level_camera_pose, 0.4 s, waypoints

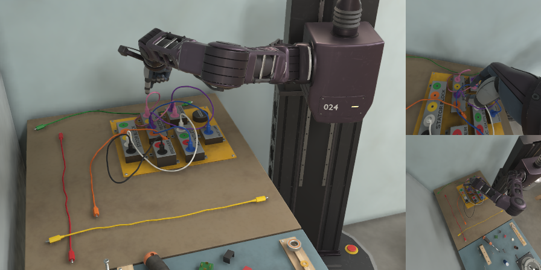R -154 652 1244, -25 97 3, 23 2 97, 11, tips 12 23 104, 13 55 105, 5 37 63, -9 34 55, -18 33 50. Base. Camera 829, -1 55 84, 100 1 0
R461663561475597503523502597011t500500500i500500500m500500500r500500500l500500500 B500500500

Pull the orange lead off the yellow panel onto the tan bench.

R456688559518598500510499599011l501500500
